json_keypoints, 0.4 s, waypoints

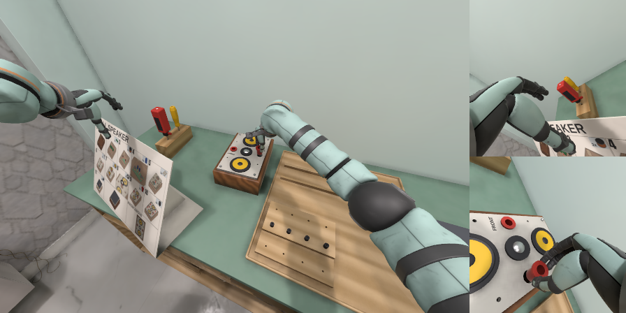R 712 6 125, 0 -1 -100, 96 26 0, 22, tips 12 20 105, 18 56 106, 4 54 105. L 539 397 317, 34 6 -94, -92 -18 -35, 81, tips 13 8 104, 18 -86 105, 3 -87 105. Base. Head 9 29. Camera 206 16 524, 73 13 -67, 15 -99 -3
{"right": {"points": [711.4, 6.3, 244.9, 691.4, 0.2, 124.9, 732.2, 11.3, 125.0], "thumb": [11.8, 20.1, 104.8], "index": [17.8, 55.8, 105.9], "middle": [3.7, 54.3, 104.7]}, "left": {"points": [498.0, 389.2, 429.6, 493.0, 387.7, 299.6, 585.5, 405.7, 334.7], "thumb": [12.9, 8.3, 103.8], "index": [18.0, -86.4, 104.8], "middle": [3.4, -86.7, 105.0]}, "base": [0.0, 0.0, 0.000], "head": [0.152, 0.500]}

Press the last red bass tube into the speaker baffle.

{"right": {"points": [711.6, 6.3, 227.2, 698.7, 2.1, 107.2, 725.4, 9.4, 107.2], "thumb": [13.2, 26.1, 103.7], "index": [17.2, 50.3, 104.1], "middle": [3.7, 54.4, 104.7]}, "left": {"points": [498.4, 389.4, 429.6, 493.4, 388.0, 299.6, 585.9, 405.9, 334.7], "index": [17.9, -86.6, 104.7], "middle": [3.5, -86.2, 104.8]}, "base": [0.1, 0.1, 0.000]}
